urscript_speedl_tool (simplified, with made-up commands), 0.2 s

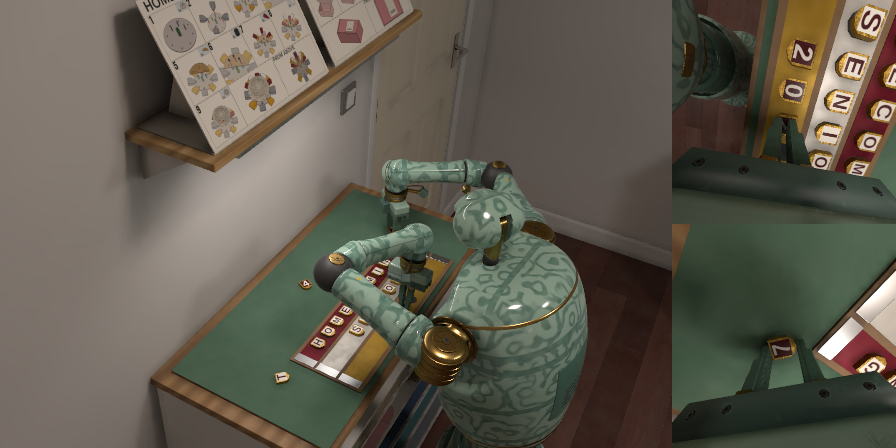R 219 1383 1797, 1 100 0, 33 0 -95, 34. L 228 1369 1448, -8 99 -12, -86 -1 51, 8. Base. Camera 1407, 2 61 80, 100 -3 0

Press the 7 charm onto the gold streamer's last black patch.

right: speedl(in_tool([-0.010, 0.049, -0.100, 0.00, 0.00, -0.11]), a=5)
right: rq_move(200)
left: speedl(in_tool([0.055, 0.017, -0.084, 0.00, -0.04, -0.02]), a=5)
left: rq_move(149)
set_base([0.000, 0.000, 0.00])
